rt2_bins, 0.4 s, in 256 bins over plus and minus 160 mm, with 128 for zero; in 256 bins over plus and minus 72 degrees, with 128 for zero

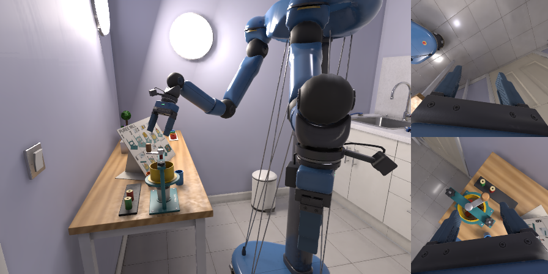R 623 63 302, 39 29 -88, 71 -70 9, 80. L 377 737 262, 0 0 -100, 65 76 0, 71. Base. Camera 622 1057 526, -19 -95 -25, -98 20 -2

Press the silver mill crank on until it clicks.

0 123 66 148 134 129 115 38 128 128 128 128 128 128 64 128 128 128
